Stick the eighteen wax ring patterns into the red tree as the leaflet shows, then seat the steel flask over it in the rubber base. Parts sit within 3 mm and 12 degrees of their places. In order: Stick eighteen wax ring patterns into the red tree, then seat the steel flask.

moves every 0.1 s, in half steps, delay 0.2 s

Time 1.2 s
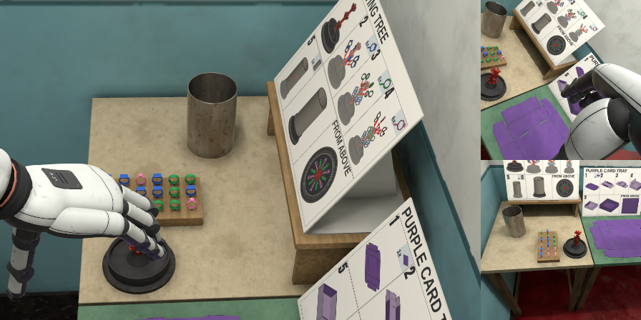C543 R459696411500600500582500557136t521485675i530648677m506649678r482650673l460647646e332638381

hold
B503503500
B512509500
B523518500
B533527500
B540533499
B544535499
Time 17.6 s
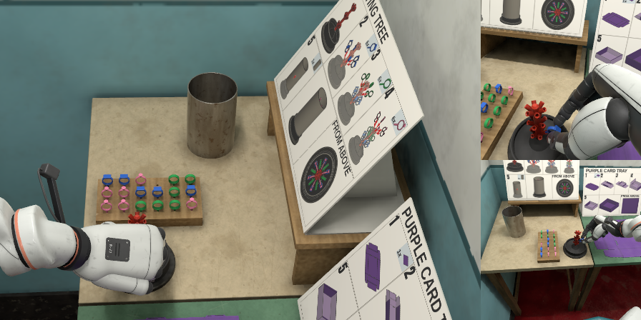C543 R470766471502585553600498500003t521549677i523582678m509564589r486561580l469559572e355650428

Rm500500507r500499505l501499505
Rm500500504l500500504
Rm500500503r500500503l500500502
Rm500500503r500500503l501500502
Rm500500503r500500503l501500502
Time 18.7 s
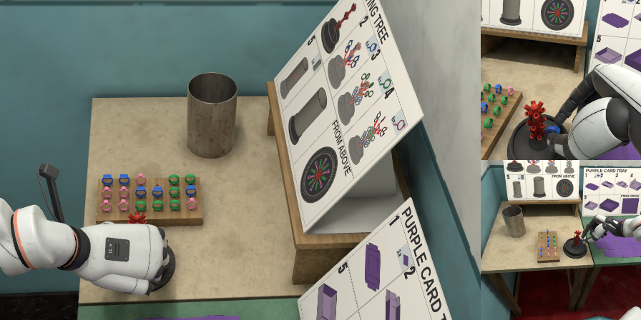C543 R470765470502585553600498500004t521548676i523584678m509562605r486557593l469555584e355650428

R500460485490478493500t500500501i500501500m500500501r500500501l501500500
R499454493485470489500t500499501m500500501r500500501l500500501
R495452502484468487500
R493452512487468486500
R491454520487468486500
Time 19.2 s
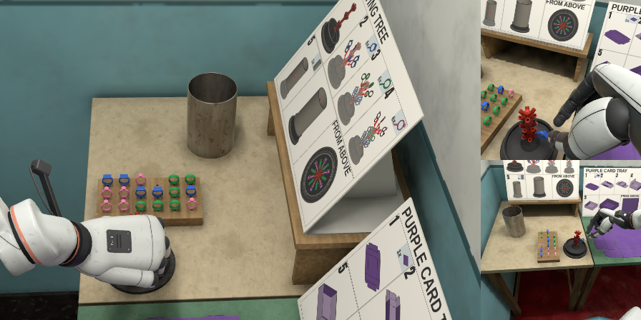C543 R470756466500588547599493514001t521550677i523582678m509562605r486557594l470555584e350650428

R489460530487466486500
R490466539489468485500
R489470547489468485500
R489478552487468484500
R490486554487468484500
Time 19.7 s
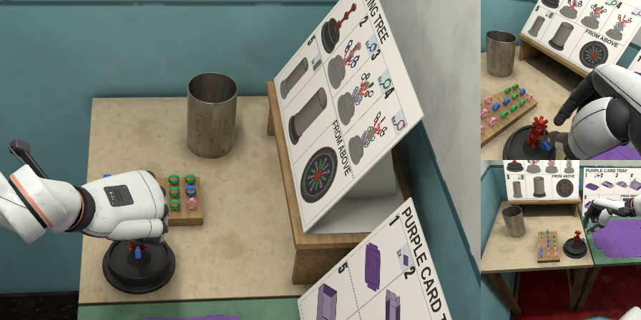C543 R467745472501594535588483544002t521550677i523583678m509562606r486557594l470555585e346650427

R491492557489468485500
R492500560489468485500
R493508562490468483500
R493516562490468483500
R496522561490468483500
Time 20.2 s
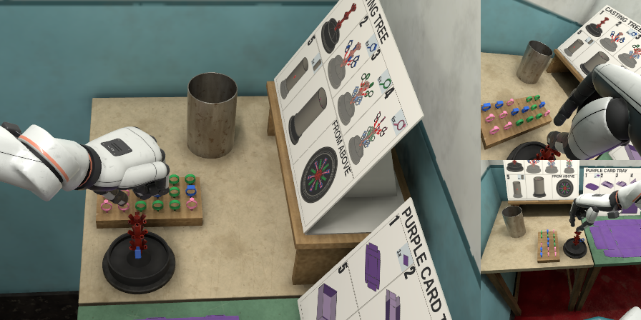C543 R465741486507597523567479571002t521550677i523583678m509562606r486557594l470555585e348650426

R498528560489468485500
R497532558489468485500
R499534554490468483500
R498538551490468483500
R500538546492468483500
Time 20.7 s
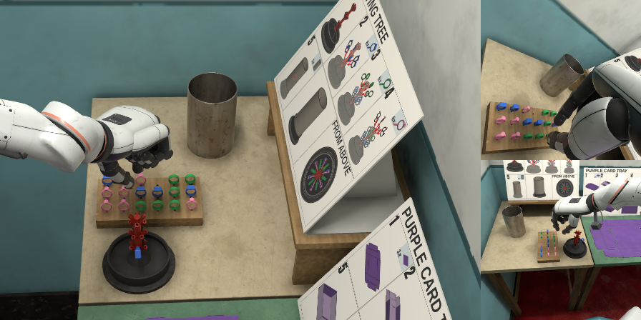C543 R465748503516598514538481590002t521550677i523583678m509562606r486557594l470555585e358650429

R501538539492470483500
R499538532492468483500
R498536525492468483500
R498532514495476487500
R498526506499488493500
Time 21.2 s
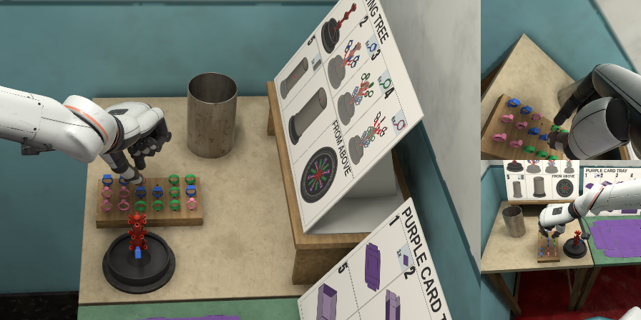C543 R465759515529595510506488599002t521550677i523583678m509562606r486557594l470555585e369651434

R498518499
hold
hold
hold
hold
